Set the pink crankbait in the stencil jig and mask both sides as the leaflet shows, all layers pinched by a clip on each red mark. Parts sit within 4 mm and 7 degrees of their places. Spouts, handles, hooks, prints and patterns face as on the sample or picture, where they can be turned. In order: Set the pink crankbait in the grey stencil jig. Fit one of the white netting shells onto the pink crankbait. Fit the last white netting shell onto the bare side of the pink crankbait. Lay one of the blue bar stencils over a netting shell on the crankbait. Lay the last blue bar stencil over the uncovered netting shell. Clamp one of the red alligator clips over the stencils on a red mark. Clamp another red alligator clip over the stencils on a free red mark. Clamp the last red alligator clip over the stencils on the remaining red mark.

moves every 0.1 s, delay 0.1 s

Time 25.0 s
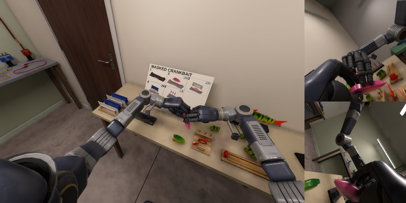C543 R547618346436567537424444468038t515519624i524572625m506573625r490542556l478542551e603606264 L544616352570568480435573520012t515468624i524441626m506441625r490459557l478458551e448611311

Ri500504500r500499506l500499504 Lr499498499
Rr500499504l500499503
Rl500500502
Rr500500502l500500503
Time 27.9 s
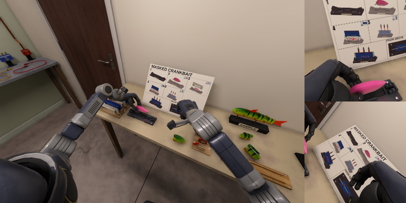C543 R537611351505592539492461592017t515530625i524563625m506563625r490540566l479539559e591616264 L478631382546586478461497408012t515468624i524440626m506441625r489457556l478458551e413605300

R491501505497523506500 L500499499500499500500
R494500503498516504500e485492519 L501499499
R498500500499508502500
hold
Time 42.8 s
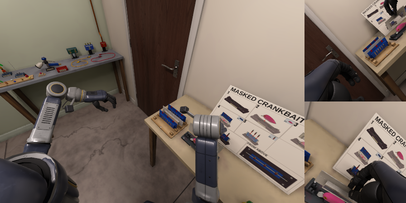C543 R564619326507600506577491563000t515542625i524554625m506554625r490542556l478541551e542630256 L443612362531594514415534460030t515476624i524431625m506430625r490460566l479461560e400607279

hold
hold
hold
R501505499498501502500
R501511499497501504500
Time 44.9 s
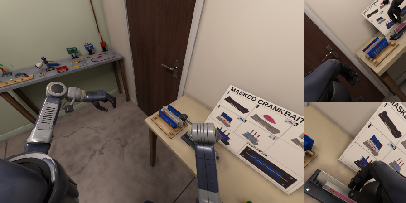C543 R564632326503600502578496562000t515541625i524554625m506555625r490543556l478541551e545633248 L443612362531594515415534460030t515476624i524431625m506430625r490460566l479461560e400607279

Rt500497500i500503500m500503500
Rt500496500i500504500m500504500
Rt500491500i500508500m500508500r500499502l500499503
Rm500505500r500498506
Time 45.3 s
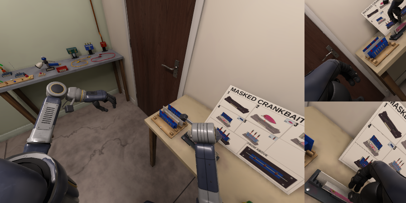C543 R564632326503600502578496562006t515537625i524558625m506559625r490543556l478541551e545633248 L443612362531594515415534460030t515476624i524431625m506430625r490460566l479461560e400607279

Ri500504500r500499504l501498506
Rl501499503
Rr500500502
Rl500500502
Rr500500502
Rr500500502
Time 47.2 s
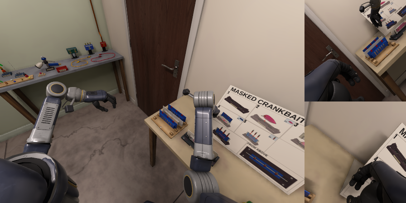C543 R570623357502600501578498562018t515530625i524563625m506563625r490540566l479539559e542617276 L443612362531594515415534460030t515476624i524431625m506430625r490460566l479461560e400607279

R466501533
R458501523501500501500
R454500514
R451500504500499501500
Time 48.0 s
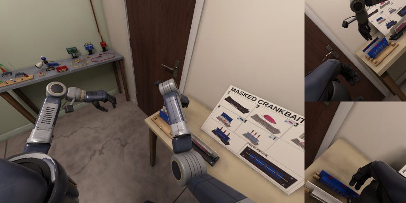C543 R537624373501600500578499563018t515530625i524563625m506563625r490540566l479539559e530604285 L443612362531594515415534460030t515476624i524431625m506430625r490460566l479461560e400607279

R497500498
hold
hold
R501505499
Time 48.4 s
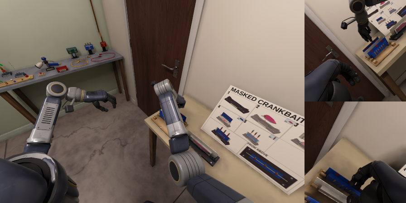C543 R533624373500600500578500563018t515530625i524563625m506563625r490540566l479539559e529603284 L443612362531594514415534460030t515476624i524431625m506430625r490460566l479461560e400607279

R501512499
R501517498
R501518498e499505495
R501514499e498503497
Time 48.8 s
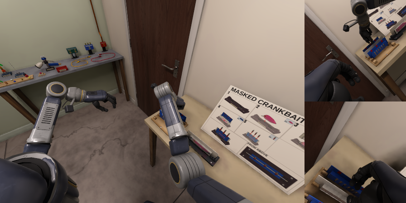C543 R533628373500600500577500563018t515530625i524563625m506563625r490540566l479539559e530605283 L443612362531594515415534460030t515476624i524431625m506430625r490460566l479461560e400607279

R501509499
hold
R501500499
Rt500506499i500496500m500496500
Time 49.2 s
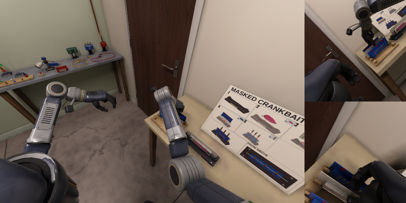C543 R533633373500600500577500563018t515530625i524563625m506563625r490540566l479539559e529606282 L443612362531594514415534460030t515476624i524431625m506430625r490460566l479461560e400607279

Ri500495500
Rt500506500i500495500m500496500
Ri500495500m500495500
Rt500503500i500495500
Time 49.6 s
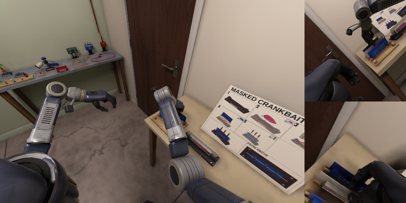C543 R533633373500600500577500563008t515536624i524559625m506559625r490540566l479539559e529606282 L443611362531594515415534460030t515476624i524431625m506430625r490460566l479461560e400607279

Rt500505500i500495500m500495500
Rt500505500i500495500m500495500
Rt500505500
Rt500503498i499498499m500499499
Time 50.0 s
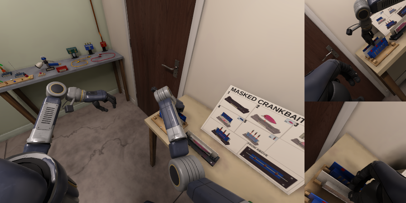C543 R533633373500600500577500563000t515539625i524553626m506553626r490540566l479539559e529606282 L443612362531594515415534460030t515476624i524431625m506430625r490460566l479461560e400607279

R501500498t501508497i499497498m500498498r500500497l500500498
Rt501509496i499496498
Rt501509497i499495498m500496498r500500497l501500497
Rr500500497
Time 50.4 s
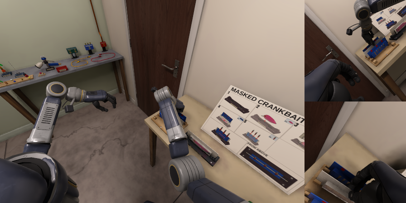C543 R533633373500600500577500563000t515540624i524553625m506553625r490540564l479539558e529606282 L443612362531594514415534460030t515476624i524431625m506430625r490460566l479461560e400607279

Rl501501498
Rr500500497l500500498
hold
R501496499r500501497l500500498
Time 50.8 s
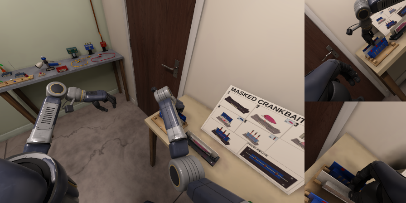C543 R533633373500600500577500563000t515540624i524553625m506553625r490540560l479540555e529606282 L443611362531594515415534460030t515476624i524431625m506430625r490460566l479461560e400607279

R501492499
R500484499r500501498l500501498
R500476499
R501465498500499500500
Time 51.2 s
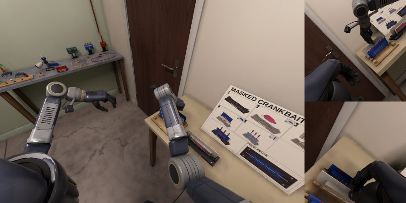C543 R533628373500600500577500563000t515540624i524553625m506553625r490541558l478540552e529605283 L443612362531594514415534460030t515476624i524431625m506430625r490460566l479461560e400607279

R502458497500497500500r500501499l500501499
R505464493500490500500
R507476489500482500500
R510488486500475500500r500501499
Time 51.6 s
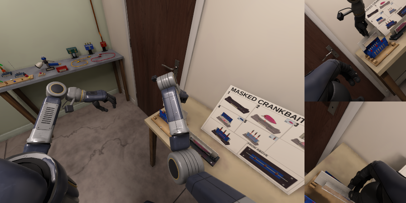C543 R534613371500600500570500571000t515540624i524553625m506553625r490542557l478541551e528601285 L443612362531594514415534460030t515476624i524431625m506430625r490460566l479461560e400607279

R512494484501471500500
R512498483501470500500
R512498483501469500500
R512498483501468500500
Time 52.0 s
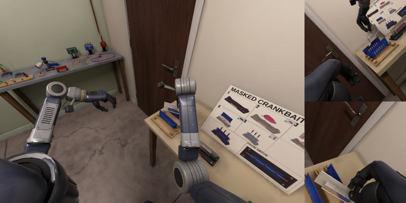C543 R539611365500600501534499594000t515540624i524553625m506553625r490543556l478541551e533610281 L443611362531594514415534460030t515476624i524431625m506430625r490460566l479461560e400607279

R512499482501469500500
R512500482501469500500
R513500483501469500500
R513499483501469500500
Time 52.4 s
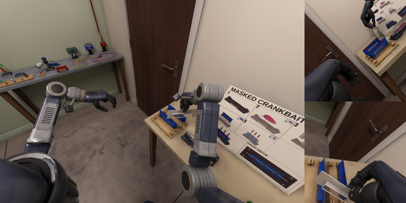C543 R544610358499600503487497599000t515540624i524553625m506553625r490543556l478541551e540615278 L443611362531594515415534460030t515476624i524431625m506430625r490460566l479461560e400607279

R512499483500469500500e513497506
R512500483500468500500e513495508
R512500483501468501500
R512500483501469501500
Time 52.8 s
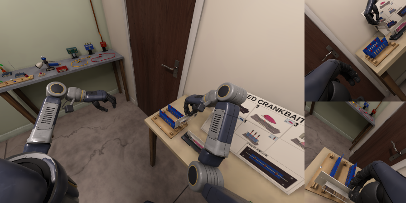C543 R549610351498600504442496582000t515540624i524553625m506553625r490543556l478541551e546615280 L443612362531594515415534460030t515476624i524431625m506430625r490460566l479461560e400607279

R512500484500470501500e523494508
R511500486500473501500e542498502
R510500488501476501500e554500496
R509501487500477501500e554497493
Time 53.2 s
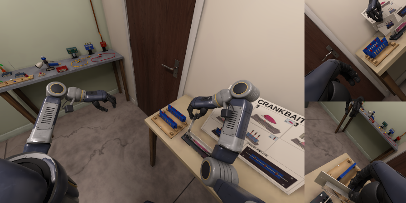C543 R554610345496600503413494550000t515540624i524553625m506553625r490543556l478541551e558613282 L443611362531594514415534460030t515476624i524431625m506430625r490460566l479461560e400607279

R510501485500475501500e554490493
R511502484500471501500e554483493
R511502484500469502500e551477494
R511502484499469502500e547471496
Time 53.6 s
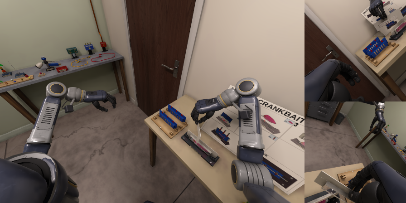C543 R558611338494600501401494511000t515540624i524553625m506553625r490543556l478541551e582609279 L443612362531594515415534460030t515476624i524431625m506430625r490460566l479461560e400607279

R512502483499469501500e542466497
R512502483500469501500e537462498
R511502484500469502500e532457499
R511503485499471502500e525454502
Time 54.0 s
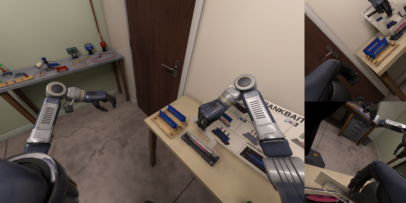C543 R563612331493600498407492464000t515540624i524553625m506553625r490543556l478541551e600595278 L443612362531594514415534460030t515476624i524431625m506430625r490460566l479461560e399607279

R509502487499477501500e516461503
R506501491499484501500e507474503
R503501495e502486503
R501500497500498500500
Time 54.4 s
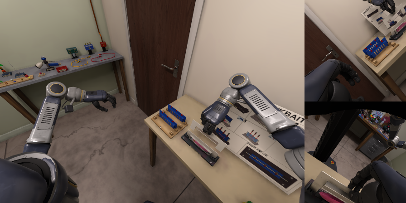C543 R566613327492600494422490438000t515540624i524552625m506553625r490543556l478541551e608579278 L443611362531594515415534460030t515476624i524431625m506430625r490460566l479461560e399607279

hold
hold
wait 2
R499500499
R498500499
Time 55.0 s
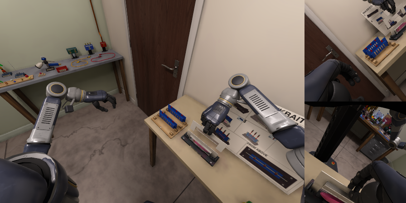C543 R566614327493600494423490437000t515540624i524552625m506553625r490543556l478541551e609578278 L443612362531594515415534460030t515476624i524431625m506430625r490460566l479461560e400607279

hold
hold
hold
hold
R500501499501500499500e502494500
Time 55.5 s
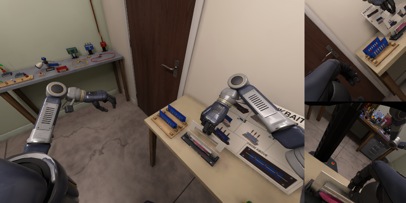C543 R566614327493600494422490438000t515540624i524552625m506553625r490543556l478541551e609578278 L443612362531594515415534460030t515476624i524431625m506430625r490460566l479461560e400607279

R500503499502501498500e504493498
R500504498502501498500e504494497
R500510498e503494498
R500516498501501499500e503496498
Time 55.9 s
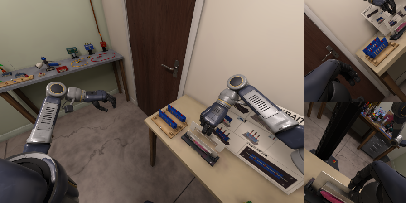C543 R565616327495600496422494438000t515540624i524552625m506553625r490543556l478541551e610576278 L443612362531594515415534460030t515476624i524431625m506430625r490460566l479461560e399607279

R500517498e502501497
R499516498501500500500e500505498
R499515497t502508498
R499514497
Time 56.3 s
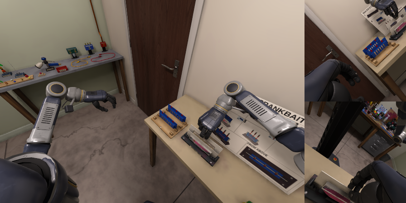C543 R565623326496600497421495438000t515540624i524552625m506553625r490543556l478541551e611576276 L443612362531594515415534460030t515476624i524431625m506430625r490460566l479461560e399607279

R499512498
R499510498
R500507499
R500505499
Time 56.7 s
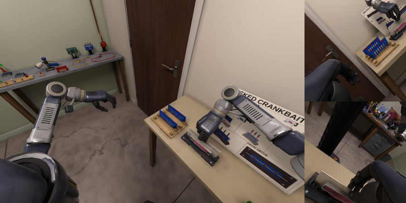C543 R565628326496600497421495438000t516540625i524553625m506553625r490543556l478541551e611579276 L443612362531594515415534460030t515476624i524431625m506430625r490460566l479461560e399607279

hold
hold
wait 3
R501499499
hold
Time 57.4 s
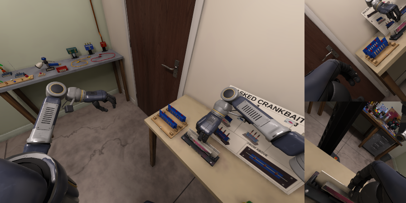C543 R565629326496600497421495438000t516540625i524553625m506553625r490543556l478541551e610580276 L443612362531594515415534460030t515476624i524431625m506430625r490460566l479461560e399607279

hold
hold
Rt501504498i499498499m500498499
Rt500501500i500499500m500499500
Rt500499500i500502500m500502500
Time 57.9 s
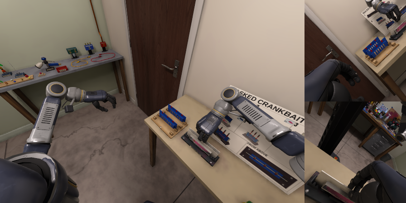C543 R565629326496600497421495438000t515540624i524553625m506553625r490543556l478541551e611580276 L443612362531594515415534460030t515476624i524431625m506430625r490460566l479461560e399607279

Rt500497500i500503500m500503500
Rt500496500i500504500m500504500
Rt500492500i500508500m500508500r500499502l500500501
Rt500493500i500507500r500497503l500499504
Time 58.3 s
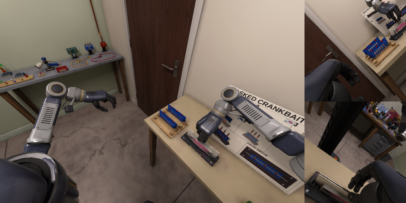C543 R565629326496600497421495438005t515536625i524557625m507557625r490543556l478541551e611580276 L443612362531594515415534460030t515476624i524431625m506430625r490460566l479461560e399607279

Ri500505500r500498506l500499503
Rm500502500r500499504l501498505
Rr500500503l501500503
Rr500500502l500500503
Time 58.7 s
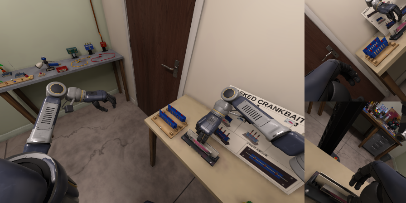C543 R565629326496600497421495438017t515530625i524563625m507563625r490540562l478539556e611580276 L443612362531594515415534460030t515476624i524431625m506430625r490460566l479461560e399607279

Rr500500502l500500502
Rr500500502l501499502
Rr500500502l501500501
Rr500500502l500500501
R500493499
R500480500500502499500
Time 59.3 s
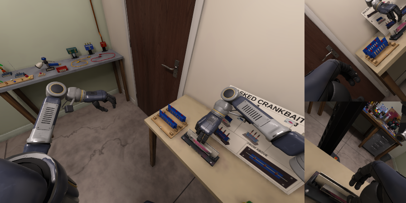C543 R565629326496600497421495438018t515530625i524563625m507563625r490540565l479539559e611580276 L443612362531594515415534460030t515476624i524431625m506430625r490460566l479461560e399607279

R497478503501509499500e504490499
R492488507501520500500e507496493
R489496510500527500500
R488499512500530500500
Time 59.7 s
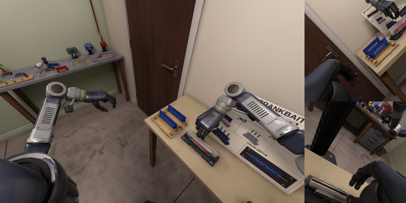C543 R563622328496600499413496451018t515530625i524563625m507563625r490540566l478539560e613577274 L443612362531594515415534460030t515476624i524431625m506430625r490460566l479461560e400607279

R487500512500530500500
R486500512500530500500e507504488
R487500512501530500500e507501489
R487500512501530500500e506501490
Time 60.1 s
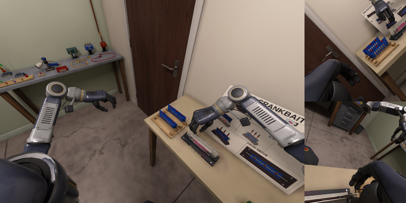C543 R557622334496600500400496494018t515530625i524563625m507563625r490540566l478539560e615580270 L443611362531594514415534460030t515476624i524431625m506430625r490460566l479461560e399607279

R487500512500530500500
R487500512500531500500
R487500512500531500500
R487499512500530500500e502487503
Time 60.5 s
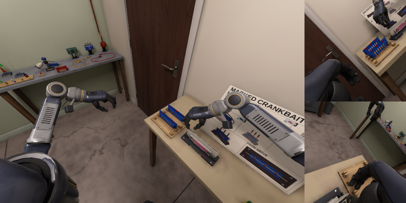C543 R551623340497600501408497539018t515530625i524563625m507563625r490540566l478539560e617580266 L443612362531594515415534460030t515476624i524431625m506430625r490460566l479461560e399607279

R487500512500530499500e500482508
R487500512500530500500
R486500512500531500500
R487500512500531500500
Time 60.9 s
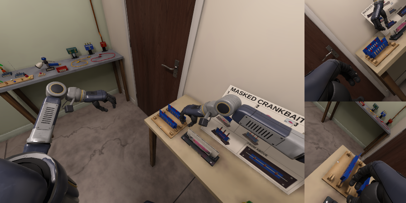C543 R545623346499600502435498576018t515530625i524563625m507563625r490540566l478539560e617574269 L443611362531594515415534460030t515476624i524431625m506430625r490460566l479461560e399607279

R487499512500531500500
R487499513500531500500
R487500513500531500500e476497527
R487500513500531500500e472496528
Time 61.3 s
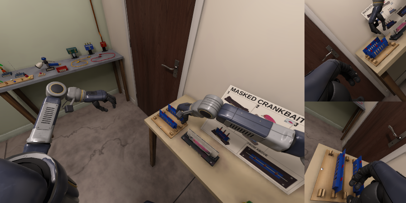C543 R539623352500600501475499597018t515530625i524563625m507563625r490540566l478539560e610571279 L443611362531594515415534460030t515476624i524431625m506430625r490460566l479461560e399607279

R487500513500531500500
R487500512500530500500
R487500512499530501500
R487500512500530501500e459499523
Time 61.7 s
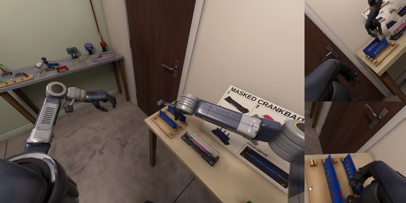C543 R534623358501600501521499598018t515530625i524563625m507563625r490540566l478539560e596571291 L443612362531594515415534460030t515476624i524431625m506430625r490460566l479461560e400607279

R488500512500530500500e456497521
R488499512500530500500e454498518
R489499510500527500500
R492500507500520500500
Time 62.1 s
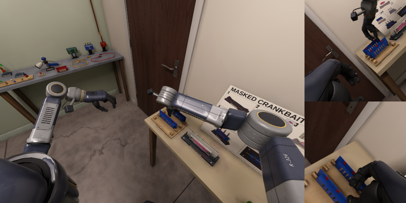C543 R528623364500600500563500578018t515530625i524563625m507563625r490540566l478539560e578570300 L443612362531594515415534460030t515476624i524431625m506430625r490460566l479461560e400607279

R496500504500512500500
R499499501500505500500
hold
hold
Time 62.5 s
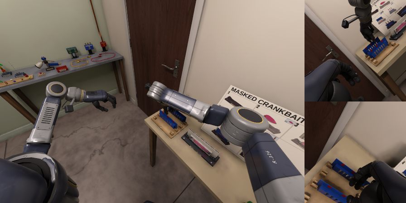C543 R525623366500600500578500563018t515530625i524563625m507563625r490540566l478539560e568570302 L443611362531594515415534460030t515476624i524431625m506430625r490460566l479461560e400607279

hold
R500503499
R501508499
R501513499
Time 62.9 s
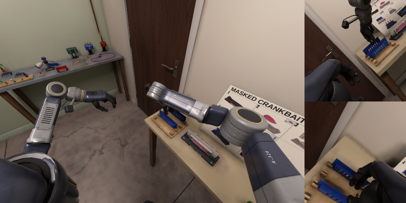C543 R525624366500600500577500563018t515530625i524563625m507563625r490540566l478539560e568570302 L443611362531594515415534460030t515476624i524431625m506430625r490460566l479461560e400607279

R501515499
R501514498
R501512498
R501508499
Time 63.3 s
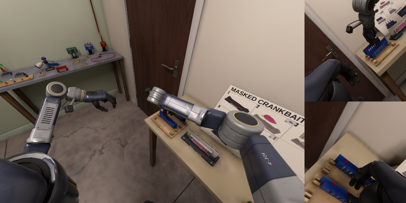C543 R525631366500600499577500563018t515530625i524563625m507563625r490540566l478539560e567574301 L443611362531594514415534460030t515476624i524431625m506430625r490460566l479461560e400607279

R500505499
hold
hold
Rt500505500i500495500m500496500
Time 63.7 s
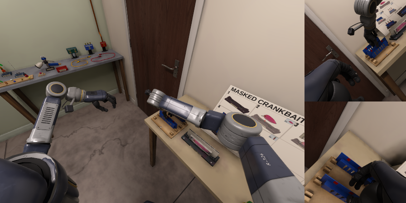C543 R525633366500600500577500563018t515530625i524563625m507563625r490540566l478539560e567575301 L443611362531594515415534460030t515476624i524431625m506430625r490460566l479461560e400607279

Rm500495500
Rt500506500i500494500m500495500
Rt500505500i500494500m500495500
Rt500505500i500494500m500495500
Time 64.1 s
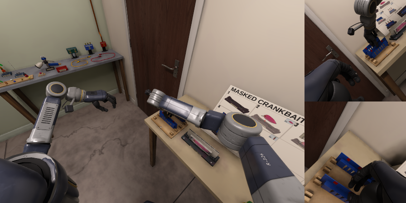C543 R525633366500600500577500563007t515536625i524557626m507558625r490540566l478539560e567575301 L443611362531594515415534460030t515476624i524431625m506430625r490460566l479461560e400607279

Rt500505500i499494500m500495500
Rt500505500m500495500
Rt500504498i499497498m500499499
Rt500508496i499496497m499498498r500500498l501500498
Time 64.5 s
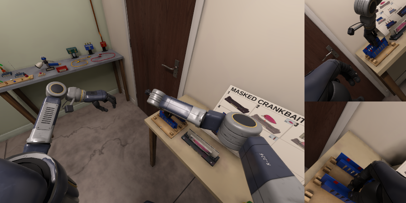C543 R525633366500600500577500563000t515539625i524552626m507553626r490540566l478539560e567575301 L443611362531594515415534460030t515476624i524431625m506430625r490460566l479461560e400607279

Rt501509496r500500497
Rt501509497i499495498m500497498l501500497
Rm500497499r500500497
R501496498r500500497l500500498e500495501
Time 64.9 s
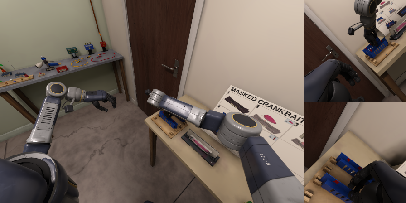C543 R525633366500600500577500563000t515540624i524553625m506553624r490540563l479539557e567575301 L443611362531594514415534460030t515476624i524431625m506430625r490460566l479461560e400607279

R501492498r500500497l500500498
R501484499
R500475499r500500497l500501498
R501463499
